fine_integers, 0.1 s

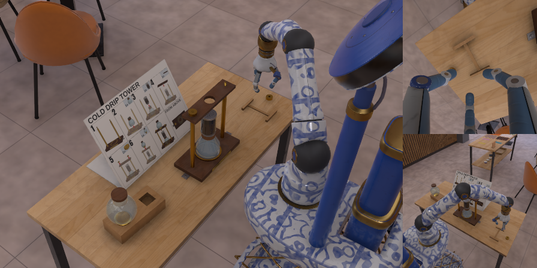R 428 -409 126, -1 1 -100, 89 46 0, 57, tips 0 -37 146, 31 18 147, -32 18 147. Base. Camera -211 1041 1435, 38 -59 -71, -84 -55 1
42760,-40898,12617,-16189,-26761,-84,5682,0,-3658,14632,3127,1804,14657,-3172,1816,14662,0,0,0

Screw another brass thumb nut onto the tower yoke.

42445,-44305,9152,-12441,-28768,18,5655,0,-3735,14626,3109,1800,14659,-3165,1871,14684,-2,-9,0
